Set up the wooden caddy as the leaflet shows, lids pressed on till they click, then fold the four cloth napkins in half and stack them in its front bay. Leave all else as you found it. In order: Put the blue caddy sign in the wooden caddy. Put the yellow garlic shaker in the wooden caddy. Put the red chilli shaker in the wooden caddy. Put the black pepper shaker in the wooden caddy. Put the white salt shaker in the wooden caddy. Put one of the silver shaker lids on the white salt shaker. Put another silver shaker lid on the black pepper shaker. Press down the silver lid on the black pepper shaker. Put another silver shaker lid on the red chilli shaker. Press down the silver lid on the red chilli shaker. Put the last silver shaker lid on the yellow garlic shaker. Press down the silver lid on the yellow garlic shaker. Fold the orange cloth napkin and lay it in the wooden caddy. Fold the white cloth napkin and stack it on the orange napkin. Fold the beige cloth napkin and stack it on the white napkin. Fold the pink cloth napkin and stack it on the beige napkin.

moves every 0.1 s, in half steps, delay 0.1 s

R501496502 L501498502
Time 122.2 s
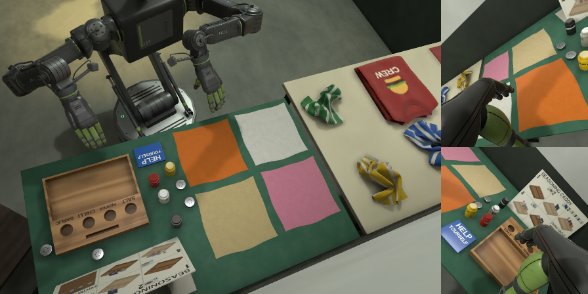C563 R420745386500600500558500419096t515488623i521606624m504606625r487607622l472604602e354745431 L514754427500600500442500582096t515512623i521394624m504394625r487393622l472396602e555722498

Rt500499499i500502499
Rt500492497i500509496m500505498r500503499
R500498504t498485492i500518489m500512493r500509495l499505497 L500498504
Rt500481488i500521486m500520487r500515490l499511492
Rt500484488i500514489m500514489r500516488l498517485
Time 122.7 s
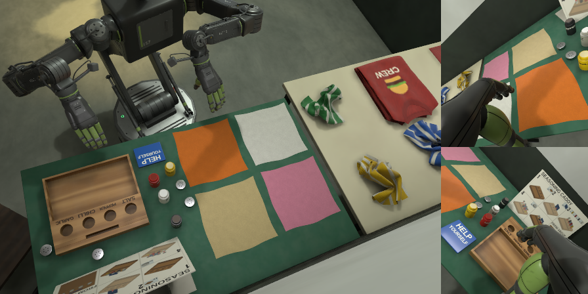C563 R420745387500600500558500419096t514470614i521624613m504622616r487618614l471612597e354745431 L514754427500600500442500581096t515512623i521394624m504394625r487393622l472396602e555722498

Rt500490491i500509492m500510492l499513488
Rt500496494i500504495m500506494r500508493
Ri500502497r500506495l499504495
Rt501501500i500499501m501500500r500502499l500501498
R501496502500504500500t500504505i500495504m500495504r500496504l502496504 L504498507
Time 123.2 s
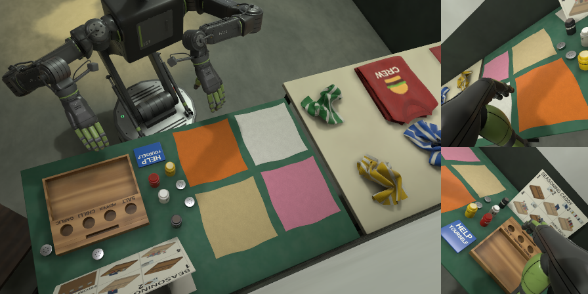C563 R420745386500600500558500419096t515464606i521629607m504630609r487630605l470622587e354745431 L514754427500600500442500581096t515512623i521394624m504394625r487393622l472396602e555722498

R503496501498510501500t500504505i500495504 L512498514
R505498502499518503500i500495504m500495504r500495504 L524498523
R510498501499524503500t500503503i500496504m500496504r500496503 L531498531
R512500500499528503500t500504503 L535498535
R512502500499530503500t500502501i500499500m499500500r500499501 L539498538
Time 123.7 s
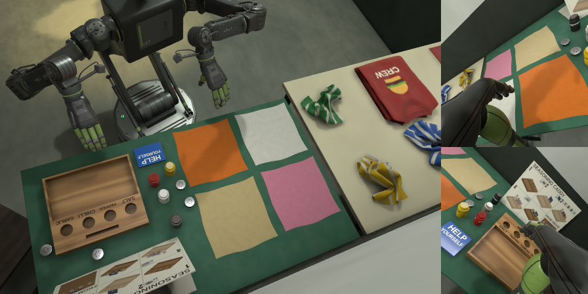C563 R422745386499600499542500409096t515470613i521622614m504622615r487622612l472616593e358747427 L520754433500600500442500581096t515512623i521394624m504394625r487393622l472396602e561723505

R513504499500532504500t500504502i500496501m500498500e522498478 L540498540
R515504498500532504500t500501500i500499500m500499500e523492480 L540498540
R518506499500532504500t500502501i500498502m500498501e527490478 L540498540
R519508501502532504500t500506503i500496502m500498501 L540496540
R520510498499532503500t500499500i500501500m500501500 L542498539
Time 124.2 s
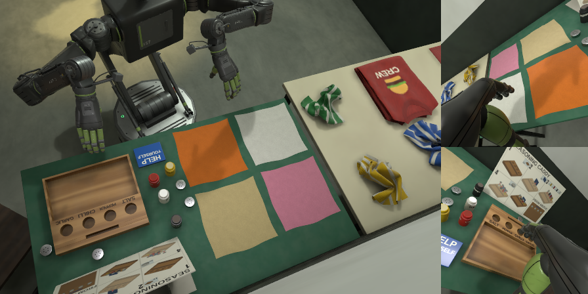C563 R426747385496600501513502401096t515474615i521618616m504620616r487622612l472616593e366745421 L531754443500600500442500581096t515512623i521394624m504394625r487393622l472396602e569725517

R521512497499532503500 L542498539
R521512500500532504500t500496498e504438500 L540498540e521504550
R522512502500532504500e507436501 L540498540
R523514501499534503500e520444496 L540498540
R524516498499532503500e528450493 L540498540
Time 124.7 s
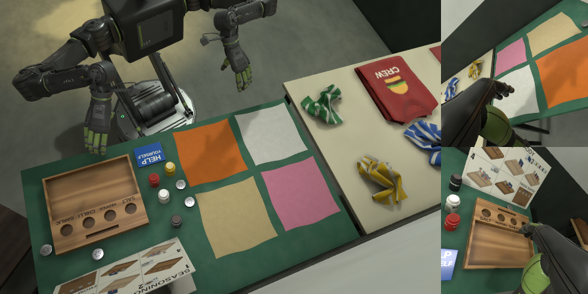C563 R432751384494600503482502402096t515472614i521621615m504622615r487622612l472616593e370732419 L542754454500600500442500581096t515512623i521394624m504394625r487393622l472396602e574728531

R526518497499532503500e532456492 L542498539
R525518500500534504500e538456490 L540498540
R525518500500532504500e543460490 L540498540
R527520499499532503500e545464491 L540498540
R527522499499532503500e550468491 L539498538
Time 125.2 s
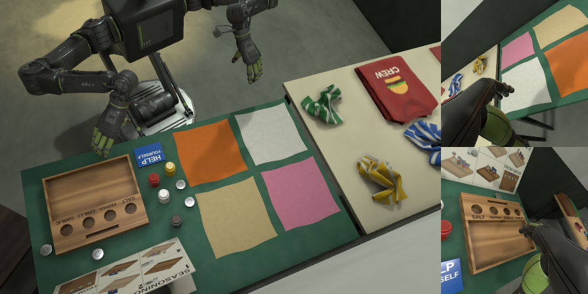C563 R439757383492600506452501412096t515472614i521621615m504622615r487622612l472617593e381721417 L553754464500600500442500581096t515512623i521394624m504394625r487393622l472396602e577731546

R527520499499532503500e552472492 L539498538
R529520498499532503500e554478491 L540498540
R529522498499532503500e557482491 L540498540
R531530499501532502500e561480494 L539498538
R533538498503532501500e564480496 L539498538
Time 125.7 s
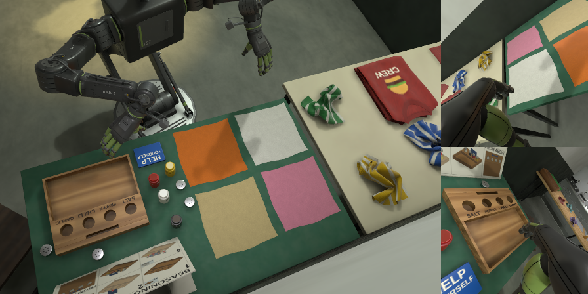C563 R448764383491599509428500431096t515472614i521621615m504622615r487622612l472617593e396714415 L564754474500600500442500581096t515512623i521394624m504394625r487393622l472396602e577734560

R536546499504532503500e569486496 L539498538
R538554499504532503500e571506493 L539498538
R540558498503532501500e569524489 L536498537
R537560498501528502500 L533498534
R531550499501524502500 L527496528
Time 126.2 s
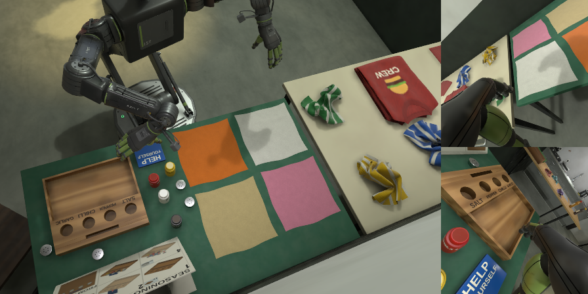C563 R459779382492599515410500456096t515472614i521621615m504622615r487622612l472617593e416717413 L575754484500600500442500581096t515512623i521394624m504394625r487393622l472396602e575737572

R523538501502518499500 L522496522
R514522501500510500500 L512498514
R504508500500504500500
hold
hold
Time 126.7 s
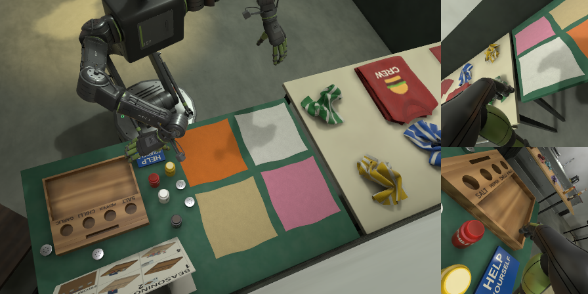C563 R463785382493598516406500465096t515472614i521621615m504622615r487622612l472617593e422721412 L579754487500600500442499581096t515512623i521394624m504394625r487393622l472396602e574738575

hold
hold
L498496501
R496496502 L496494500
hold
hold
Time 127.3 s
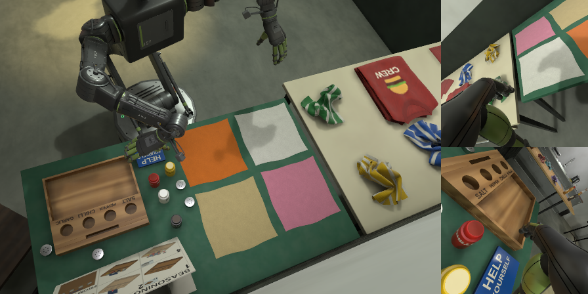C563 R463785382493598516407500464096t515472614i521621615m504622615r487622612l472617593e421721412 L578754487500600500442499581096t515512623i521394624m504394625r487393622l472396602e574738575

hold
R498502501t500504503i500495504m500495504r500495504l500494505
R499508503t500505503
R502514504i500494504m500495504r500494504
R502518504t500503501i500494503m500494503r500494503
R502520504t500502501l499501499
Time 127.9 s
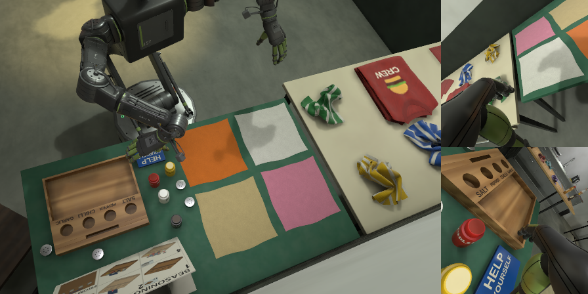C563 R463787383493598516407500464096t515477617i521615619m504616620r488616616l473609599e422723412 L578754487500600500442499581096t515512623i521394624m504394625r487393622l472396602e574738575

R502520504t500503501
R504514503499500498500t500504502m500499501r500499501
R502510504t500504502i500498501
Rt500501501i500500501
Rt500504501i500498501m500498500
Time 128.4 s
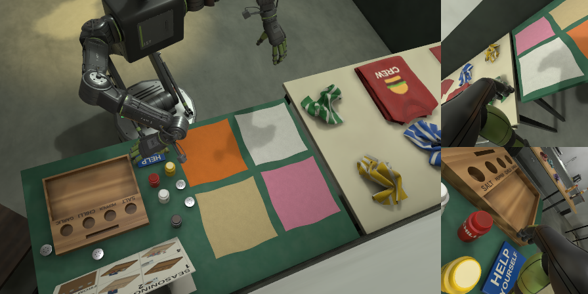C563 R464792384494599516407500464096t515482620i521611621m504612622r488613618l472607600e423725411 L578754487500600500442499581096t515512623i521394624m504394625r487393622l472396602e574738575

R497498499t500499500i500501500m501500500l499504497
Rm500501500
Rm500501500
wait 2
R498500501
R498504501
R498506501
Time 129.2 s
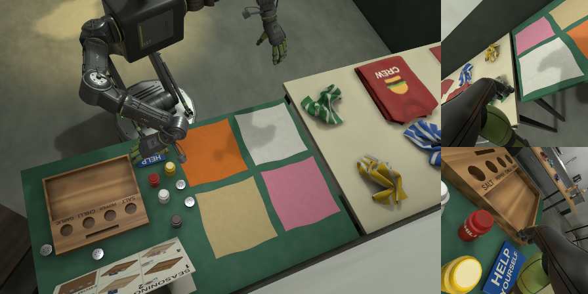C563 R464792383494599516407500464096t515482620i521612621m504612622r488613618l472608600e423725411 L578754487500600500442499581096t515512623i521394624m504394625r487393622l472396602e574738575

R498508501
R498508501
R498508501
R498510501
R497510499
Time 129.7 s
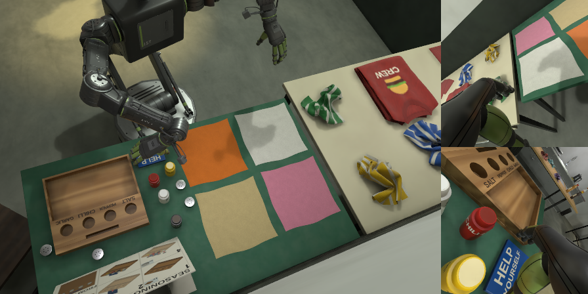C563 R464795384494599516407500464096t515482620i521612621m504612622r488613618l472608600e423726411 L578754487500600500442499581096t515512623i521394624m504394625r487393622l472396602e574738575

R497510499
R496510502
R496508502e504500500
R498508501e507500501
R498510501
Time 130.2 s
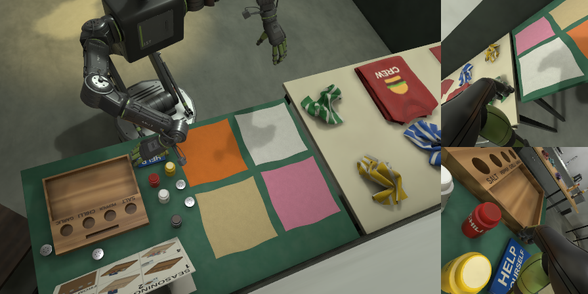C563 R464798384494599516407500464096t515482620i521612621m504612622r488613618l472608600e424727411 L578754487500600500442499581096t515512623i521394624m504394625r487393622l472396602e574738575

R498510501
R497508499
R498510501502500499500
R498510501
R498508501
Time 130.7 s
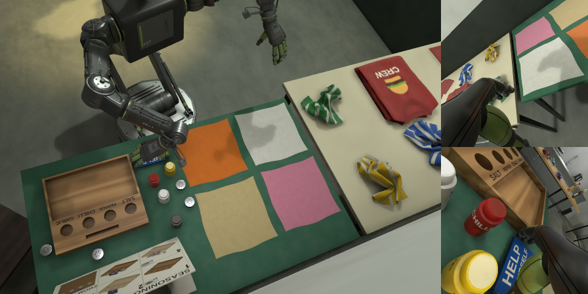C563 R464801384494598517406500465096t515482620i521612621m504612622r488613618l472608600e424729410 L578754487500600500442499581096t515512623i521394624m504394625r487393622l472396602e574738575

R498506501
R498498501
Ri500499500
hold
hold
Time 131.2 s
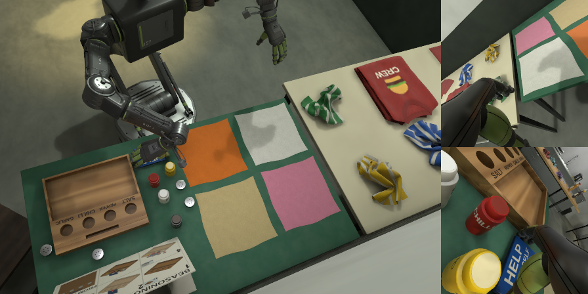C563 R464802384494598517407500465096t515482620i521612621m504612622r488613618l472608600e424729410 L578754487500600500442499581096t515512623i521394624m504394625r487393622l472396602e574738575

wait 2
Rt500504502i500495503m500496503r500495503l500495504
Rt500506503i500494503m500490503l500494504
R496500502m500494503r500494502
R498504501500500500500t500504502i500498500m500494501r500494501
R499504503t500500499m500495501
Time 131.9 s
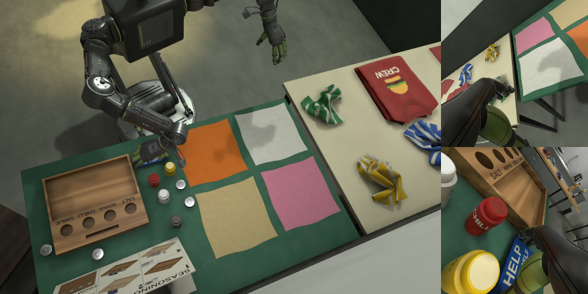C563 R464801383494598516406500465096t515484622i521609623m504609624r488606621l472602603e424729410 L578754487500600500442500581096t515512623i521394624m504394625r487393622l472396602e574738575

R499502503r500499500
Ri500501499
Rt500499500
Rt500499500i500502499
Rt500503501i500501500m500499500l500501499
Rt500508502i500497501m500497500r500498501
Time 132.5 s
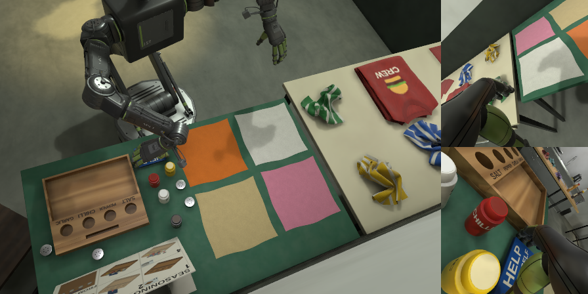C563 R464801383493598516407499465096t515483621i521610621m504609624r488606621l472602604e425729411 L578754487500600500442499581096t515512623i521394624m504394625r487393622l472396602e575738575

R498500501i500497501m500497501
R498500501
Rt500505501i500497501l499503499
Rt500506502i500496502m500496501
Rt500507502
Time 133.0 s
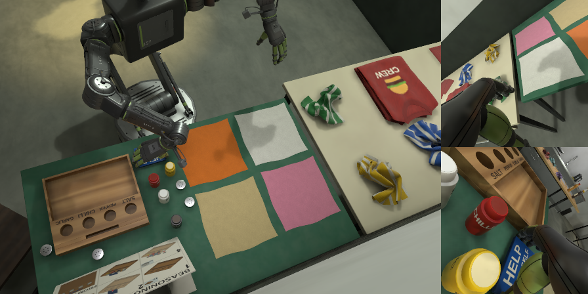C563 R464801384494598516407500464096t515486622i521609622m504608624r487606621l472602603e424729411 L578754487500600500442499581096t515512623i521394624m504394625r487393622l472396602e575738575

Rt500509502i500495502m500495501
Rt500512503i500494502m500495501l500499500
hold
Rt499513503i500492503m500494502r500497501
Rt500515503m500493501
Rt500517503i500491502m500493501
R498498501t500518503i500490502m500492501l500500501
R498490501t500519503i500489503r501496501
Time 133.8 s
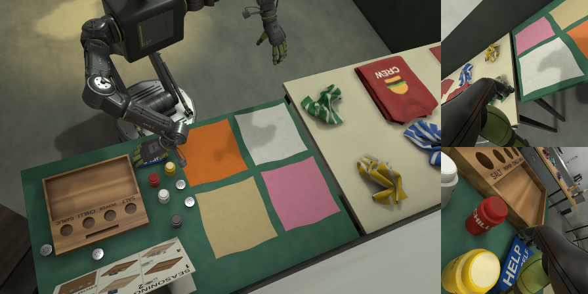C563 R465801384494598516407500464096t515488622i521608622m504608625r487606622l472602603e425729411 L578754487500600500442499581096t515512623i521394624m504394625r487393622l472396602e574738575

R499478503t499517503i500490503
R499468503t499515503
R498462501t499513502r500499500
R498460501499500498500i500490503
R498460501497500499500
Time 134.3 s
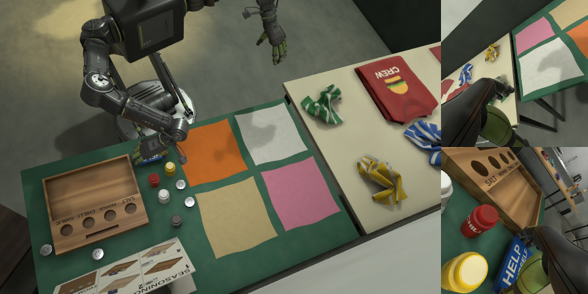C563 R465792384494599516407500464096t516489623i521609622m504609625r488604622l472601604e423725411 L578754487500600500442499581096t515512623i521394624m504394625r487393622l472396602e574738575

R496460500t498513502r500498500
R494460501497502499500i500488504
R494462501t498514503
R494462501499500498500
R493464499e494478506
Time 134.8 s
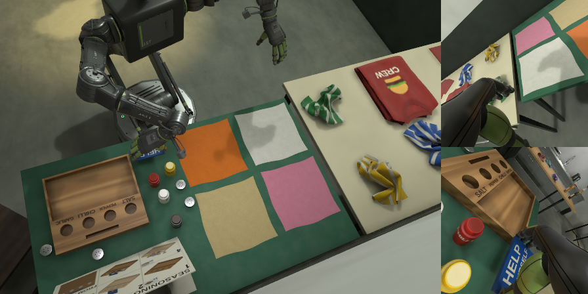C563 R464783384495599514406500465096t514487622i521608623m504608625r488602622l472601604e421721412 L578754487500600500442499581096t515512623i521394624m504394625r487393622l472396602e574738575

R493472499i500491503m500493501r500499500e498476508
R496480500498500501500e498482508
R496488500e500490504
Rt501516503i500492502
hold
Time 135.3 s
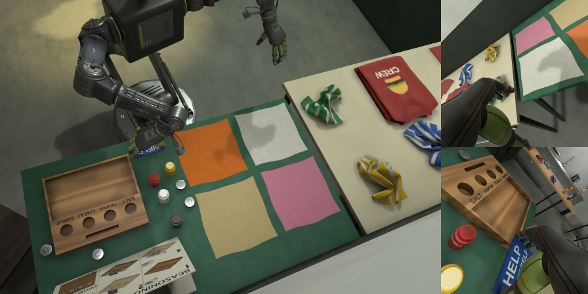C563 R463778384495599513406500465096t514487622i521608623m504607625r488602622l472601604e420716413 L578754487500600500442499581096t515512623i521394624m504394625r487393622l472396602e574738575

Rt501514503m500494501
Rm500493501
hold
R495496498499500498500i500490503m500492501
R487490493494500497500t499514503
R479482487488500495500
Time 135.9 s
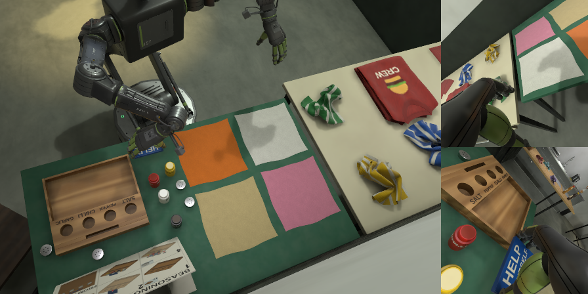C563 R462778383496599512406500465096t515488623i521609622m504608625r488602622l472601604e418716413 L578754487500600500442499581096t515512623i521394624m504394625r487393622l472396602e574738575

R469476481483500494500
R465472474479500491500
R463472470477500492500
R462472468476500493500t500515503
R464472467475500491500m500493501
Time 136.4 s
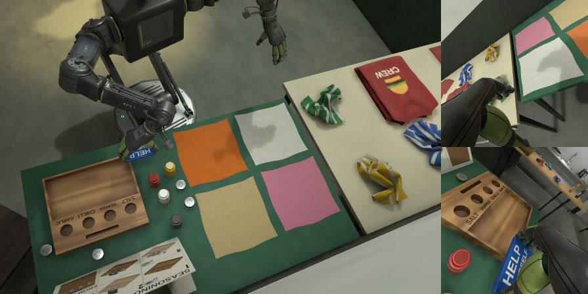C563 R454771374503600491406500465096t515487622i521608623m504608625r488602622l472601604e406713414 L578754487500600500442499581096t515512623i521394624m504394625r487393622l472396602e574738575

R464476467476500490500e453490510
R466478467476500490500
R467480466475500491500
R467482466475500491500
R469486465475498491500
